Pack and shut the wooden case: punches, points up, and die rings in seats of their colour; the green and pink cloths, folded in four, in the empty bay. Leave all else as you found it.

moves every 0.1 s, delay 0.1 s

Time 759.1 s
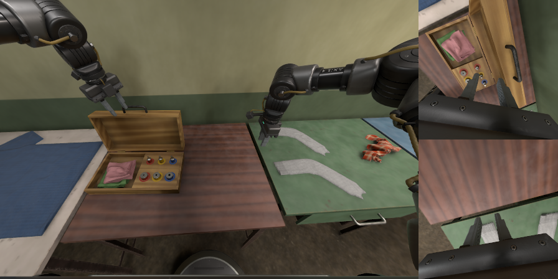C545 R559619364500600500498500600029e596526320 L408581372507599514548485586040e385510304 E500545

L503500519504481498500
L504499519504481498500
L503499519504482499500
L503499519504482499500
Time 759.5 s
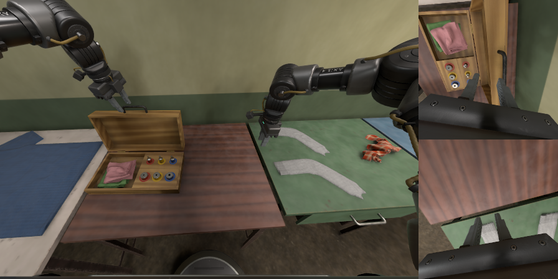C545 R559619364500600500498500600029e596526320 L409581380505598520523479595040e388512307 E500545

L503500518504482500500
L502500516503483500500
L502501512503488500500
L501503508502492500500
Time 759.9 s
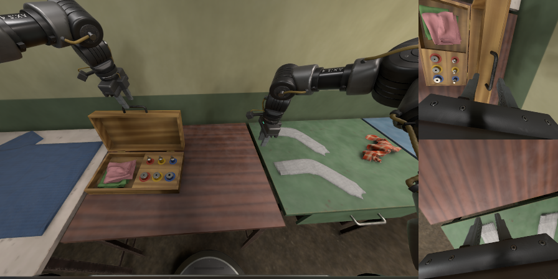C545 R559619364500600500498500600029e596526320 L410581387500597525502475597040e392514310 E500545

L501503504501496500500
hold
L500500500
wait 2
L500505502
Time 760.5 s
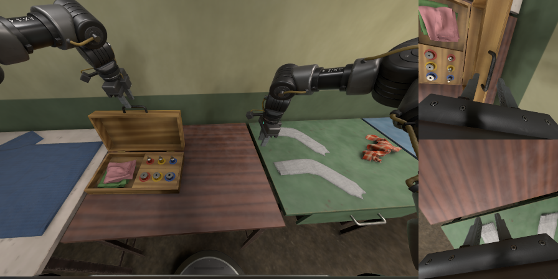C545 R559619364500600500498500600029e596526320 L410582388499597526498474597040e393515311 E500545

L500510503
L500515505
L500516506e502506504
L500516506
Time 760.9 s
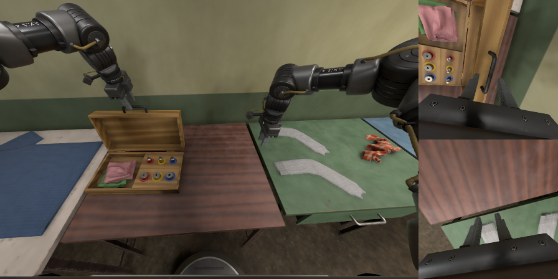C545 R559619364500600500498500600029e596526320 L410586389499597526498474597040e393517313 E500545

L500512504
L500507502
hold
L500500500
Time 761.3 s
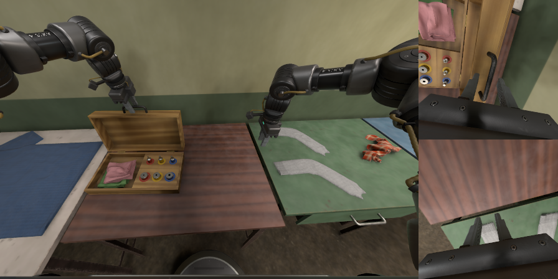C545 R559619364500600500498500600029e596526320 L410591391499597526498474597040e394519314 E500545

L500500499500500500460
hold
hold
hold
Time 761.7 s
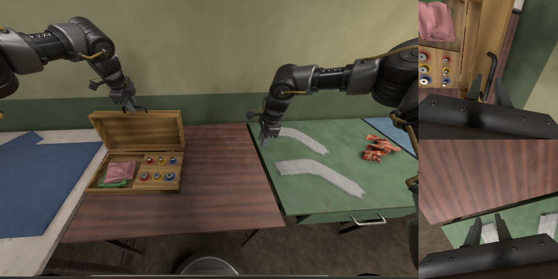C545 R559619364500600500498500600029e596526320 L410591391499597526498474597014e394519314 E500545

hold
hold
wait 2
L500498490
L500496479498500500500
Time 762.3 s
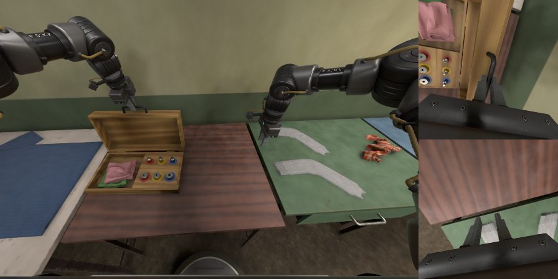C545 R559619364500600500498500600029e596526319 L410590390499596527498473596010e393519313 E500545

L500495462497500500500
L500496451496500499500e472488476
L501500444495500499500e471486472
L500505442494500499500e473490474
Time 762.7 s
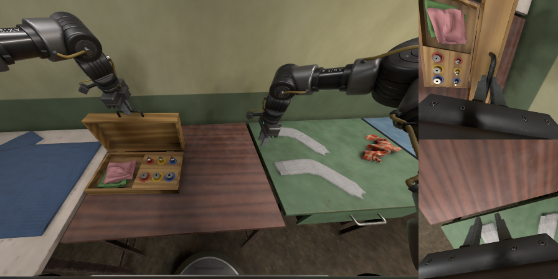C545 R559619364500600500498500600029e596526320 L410588374500597524499476597010e382514304 E500545

L500510442494500500500
L500514444494500500500
L500519446494500500500
L500522449494500500500
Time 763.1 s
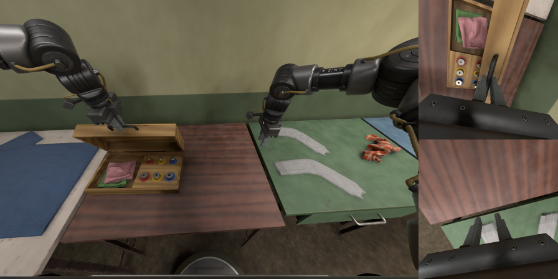C545 R559619364500600500498500600029e596526320 L411593351500598518498482598010e370515294 E500545

L500527451494500500500
L500531452495501501500e485512490
L500535456495501500500e488514493
L500538459495501500500
